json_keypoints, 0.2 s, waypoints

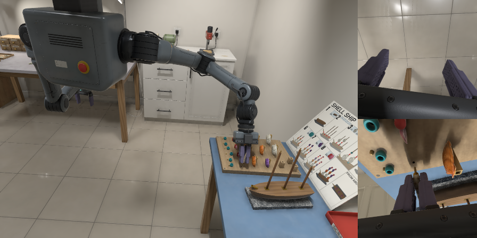R 3 -703 824, -45 -12 -88, 22 -97 2, 12. L 415 369 710, 0 0 -100, 0 100 0, 94. Base. Camera -758 -571 1430, 84 18 -51, 25 -97 6
{"right": {"points": [56.9, -688.1, 929.7, -1.1, -687.3, 823.4, 6.1, -718.6, 824.2]}, "left": {"points": [415.3, 369.3, 830.2, 415.3, 426.3, 710.2, 415.3, 312.3, 710.2]}, "base": [0.0, 0.0, 0.000]}

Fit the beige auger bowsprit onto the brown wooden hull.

{"right": {"points": [8.1, -659.5, 955.3, -41.1, -693.9, 850.9, -36.4, -712.5, 856.7]}, "left": {"points": [415.0, 369.5, 831.0, 415.0, 426.5, 711.0, 415.0, 312.5, 711.0]}, "base": [-0.1, 0.5, 0.000]}
